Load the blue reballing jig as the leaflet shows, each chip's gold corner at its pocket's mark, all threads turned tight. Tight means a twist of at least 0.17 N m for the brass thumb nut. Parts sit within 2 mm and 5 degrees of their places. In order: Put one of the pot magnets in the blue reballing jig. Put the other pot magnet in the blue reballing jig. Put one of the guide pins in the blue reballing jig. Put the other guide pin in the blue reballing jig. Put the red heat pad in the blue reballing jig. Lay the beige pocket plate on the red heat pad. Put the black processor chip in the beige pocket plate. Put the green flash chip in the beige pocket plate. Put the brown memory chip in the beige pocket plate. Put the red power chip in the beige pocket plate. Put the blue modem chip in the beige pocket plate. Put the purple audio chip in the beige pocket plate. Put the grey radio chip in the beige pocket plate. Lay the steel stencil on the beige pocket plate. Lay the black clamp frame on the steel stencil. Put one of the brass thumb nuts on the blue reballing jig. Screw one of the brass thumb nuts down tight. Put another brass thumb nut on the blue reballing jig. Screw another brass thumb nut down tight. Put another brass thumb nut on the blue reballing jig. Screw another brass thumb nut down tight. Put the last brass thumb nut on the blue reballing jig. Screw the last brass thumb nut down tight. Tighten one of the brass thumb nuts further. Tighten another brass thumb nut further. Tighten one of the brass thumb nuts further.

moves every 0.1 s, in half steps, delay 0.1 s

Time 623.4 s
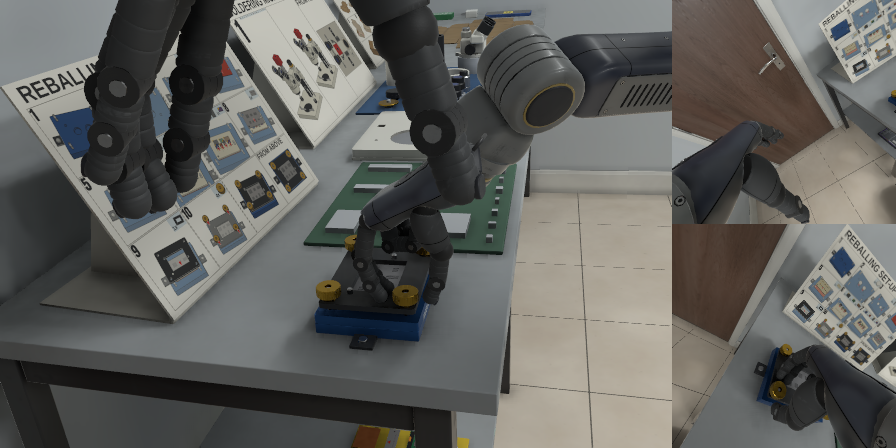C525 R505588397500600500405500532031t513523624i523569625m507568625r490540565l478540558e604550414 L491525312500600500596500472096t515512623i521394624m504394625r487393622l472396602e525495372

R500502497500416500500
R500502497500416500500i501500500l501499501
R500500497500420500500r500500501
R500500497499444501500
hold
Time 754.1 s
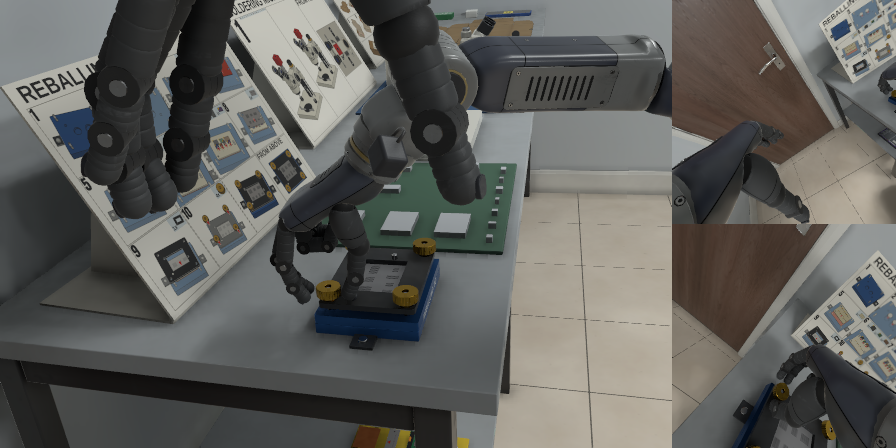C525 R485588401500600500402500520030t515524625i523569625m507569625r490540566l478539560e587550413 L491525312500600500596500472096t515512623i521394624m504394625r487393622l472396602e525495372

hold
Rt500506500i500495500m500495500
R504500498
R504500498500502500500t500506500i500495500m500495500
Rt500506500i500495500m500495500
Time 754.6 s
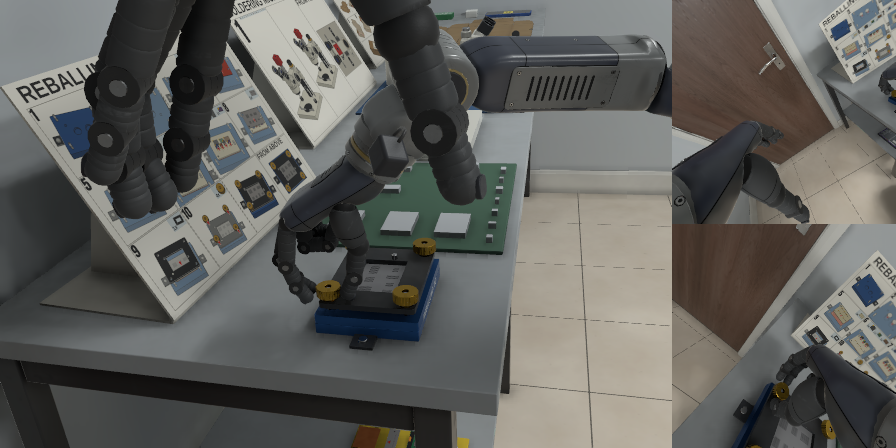C525 R485588401500600500402500520022t515528625i523565625m507565625r490540566l478539560e587550413 L491525312500600500596500472096t515512623i521394624m504394625r487393622l472396602e525495372

Rt500506500i500495500m500495500
R500500500500502500500t500501500i500495500m499500500
R501502501500508500500t501507498i500498499m499497499
R503502500501516501500t502524491i499491496m499489495r500500498l501500498
R503500500501526501500t505539482i497484493m499482491r500500497
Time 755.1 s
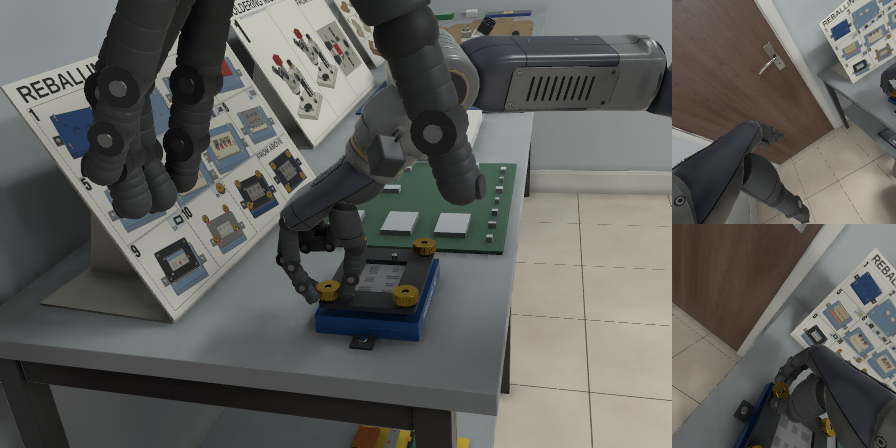C525 R485588401500600500403500525018t514529625i524561626m506563626r490540566l478539560e586550413 L491525312500600500596500472096t515512623i521394624m504394625r487393622l472396602e525495372

R500500500500540500500t506544477i496479491m499478489l501500497
R500500503500544500500t506538482i497482493m499480490r500500497
R502498504500528500500t505534485i498485494m500482491r500500497l501500497
R503498506500512500500t508538481i498485493m500479489
Rt509542478i497484493m499477488r500500497l500500498
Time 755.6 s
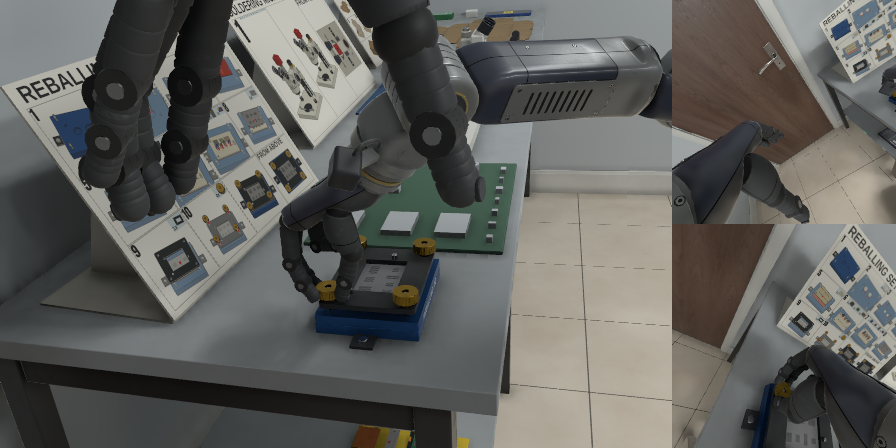C525 R485588401500600500413500550014t512532624i524558624m506563625r490540562l479539556e583550412 L491525312500600500596500472096t515512623i521394624m504394625r487393622l472396602e525495372

Rt510543477l500500498
Rt509542478i496482492r499500497l500500498
R500498503501506501500t508541478i495481491m502480489l500501498
R500498503501518501500i495480491r500501498
R500498503500520500500e488498489
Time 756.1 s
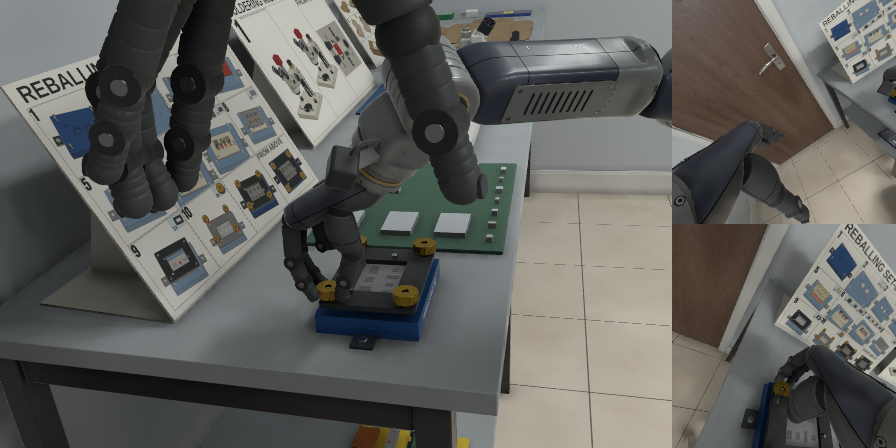C525 R486588402500600501416500554013t514532624i525559625m507561625r490540558l479540553e582549412 L491525312500600500596500472096t515512623i521394624m504394625r487393622l472396602e525495372

Rm497480490r500501499l500501499
hold
hold
Rm494479489r500501499l500501499
R501500501500508500500
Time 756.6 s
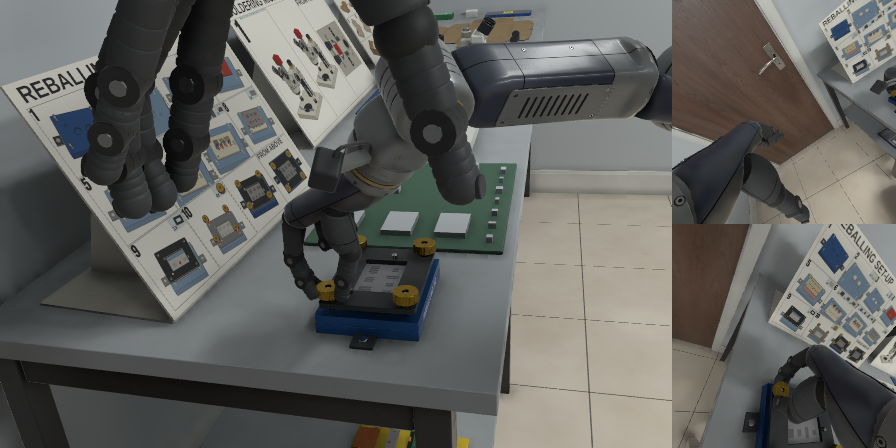C525 R485588401500600500420500560015t513531624i523560625m512563625r490541557l478541551e581549411 L491525312500600500596500472096t515512623i521394624m504394625r487393622l472396602e525495372

R501500501500520500500t509537483i497483493m494481491
R501500501500520500500t510533485i498485494m494482491r499501499
Rt511537482i497483493m494479490
R503500503500504500500t513541479i497482492m495477488
Rt513543477i496481491m495476487r500501500
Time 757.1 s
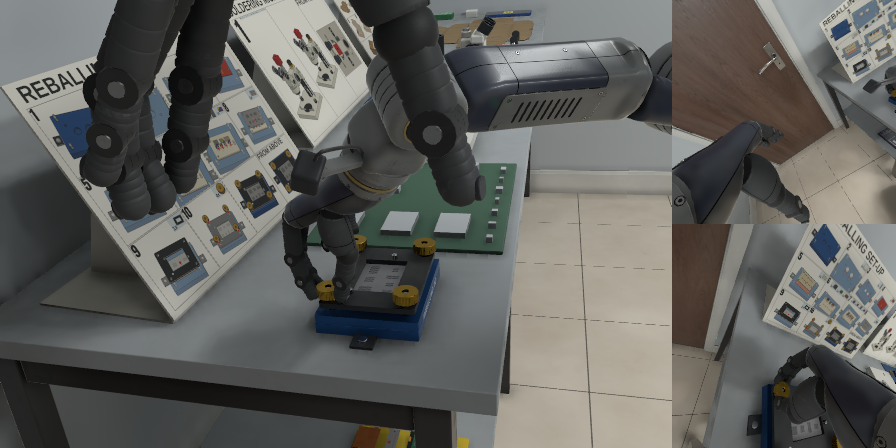C525 R485588401500600500427500568015t511532624i524559625m510564626r490542556l478542551e579549410 L491525312500600500596500472096t515512623i521394624m504394625r487393622l472396602e525495372

Rt514543477
R501500501500508500500
R501498501500518500500m494476487
R503498500500520500500
R503500503500512500500
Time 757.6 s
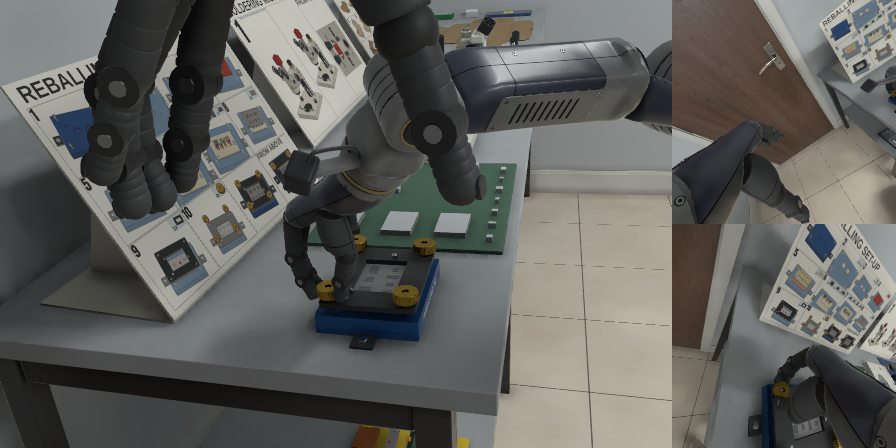C525 R485588401500600500433500574014t512532624i525559625m507562625r490543556l478542551e577548409 L491525312500600500596500472096t515512623i521394624m504394625r487393622l472396602e525495372

R501498501t515543477i495480491m500480490
hold
hold
R503500503500514500500
R503500503500524500500
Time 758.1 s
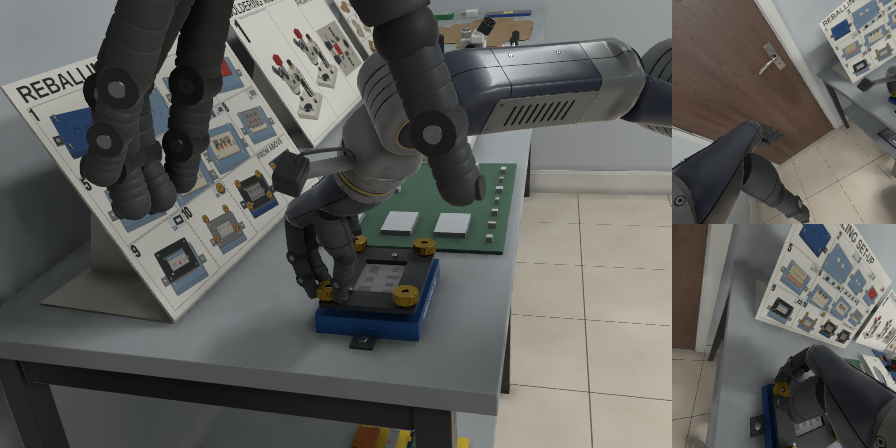C525 R485588401500600500436500577013t512532624i523560625m503560624r490543556l478542551e576548409 L491525312500600500596500472096t515512623i521394624m504394625r487393622l472396602e525495372

R503498503500520500500
Rt515542476i497478489m502481490
hold
hold
R497498497t509534485i493482493m495483492
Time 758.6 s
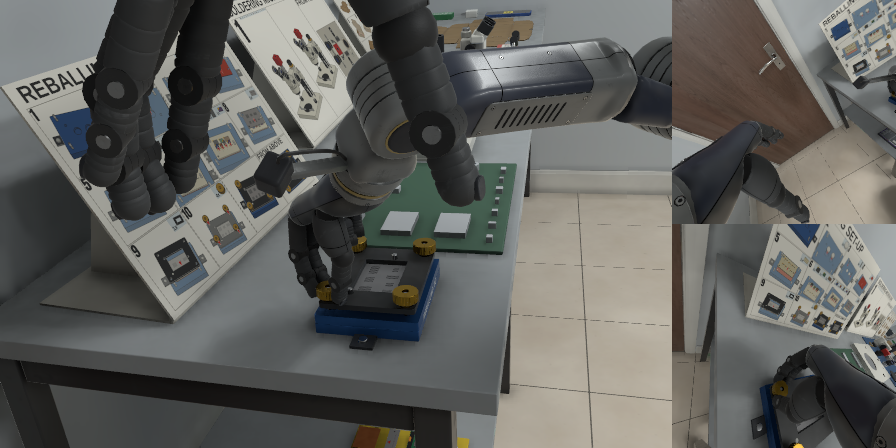C525 R486588402500600500445500583013t516532624i528559625m511561625r490543556l478542551e574548408 L492525312500600500596500472096t515512623i521394624m504394625r487393622l472396602e525495372

Rt502512497i496494498m497494498
Rt499499500i499501500m500501500
Rt500498500i500502500m501502500
Rt501497500i500504500m501503500
Rt501497500i500504500m501504500
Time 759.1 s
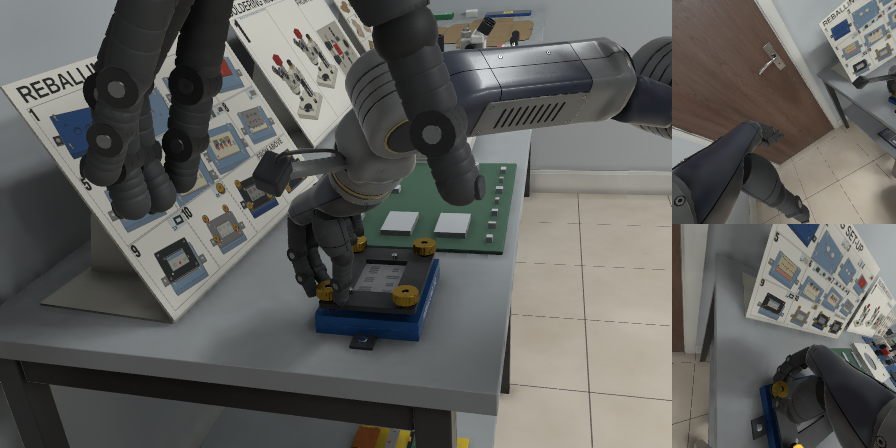C525 R486588402500600500445500583019t513529625i527562625m509563625r490543556l478542551e574548408 L491525312500600500596500472096t515512623i521394624m504394625r487393622l472396602e525495372

Rt502493500i499508500m500508500r500498504l500498504
Rt501495499i498506500m498507500r500499503l500499503
Rt501498499m498502500r500498507l501498506
Rt500501500i498501500m498499500r500500504l501500503
R503500500500492500500r500500504l500500503
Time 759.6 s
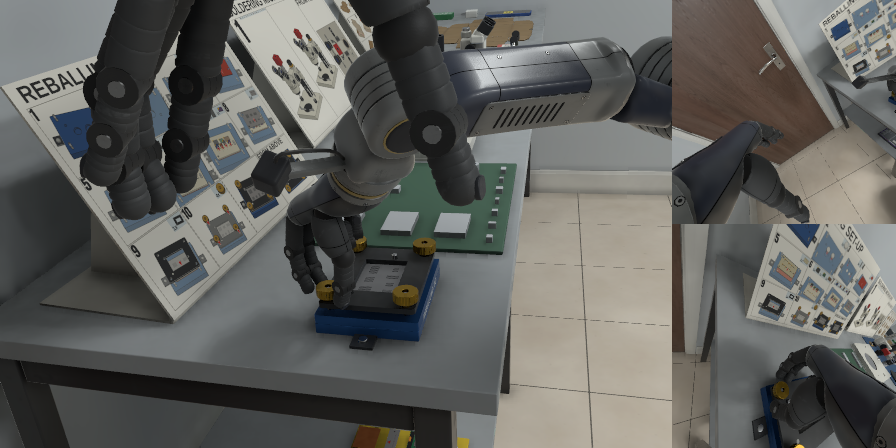C525 R485588402500600500445500583032t515523624i525569625m507570625r490541561l478540555e574548408 L491525312500600500596500472096t515512623i521394624m504394625r487393622l472396602e525495372

R501500499500456500500r500500502l500500502
R501500499500418500500r500500502
R503500500500404500500
R503498500500406500500r500500502l501500501
R501498499500436503500r500499501
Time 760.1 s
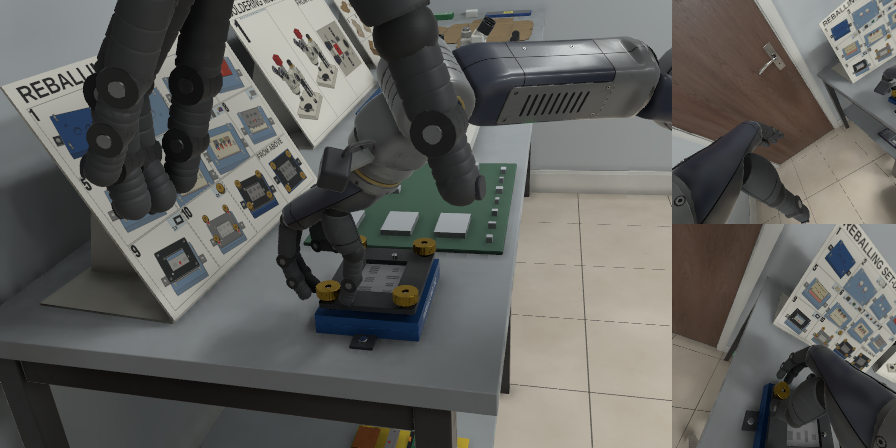C525 R485588401501600500408501539030t515525624i524569625m506569625r490541565l478540558e585550412 L492525312500600500596500472096t515512623i521394624m504394625r487393622l472396602e525495372

R500498500500474503500r500499501l500500501
hold
hold
hold
R503500500t500505500i500496500m500495500
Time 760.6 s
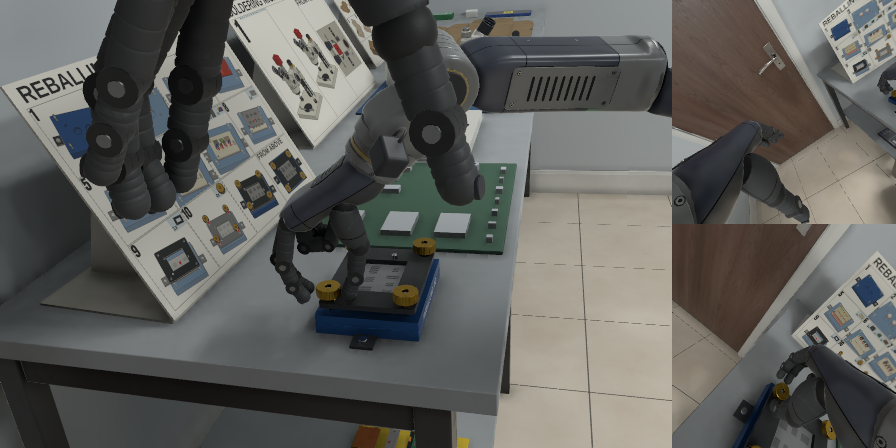C525 R485588401500600500402500520030t515524624i524569625m506569625r490540566l478540559e587550413 L491525312500600500596500472096t515512623i521394624m504394625r487393622l472396602e525495372

R504502498500502500500
Rt500505500i500496500
Rt500505500i500496500m500495500
R501500499500502500500t501505500i500496500m499500500
R500502500500506500500t501501500
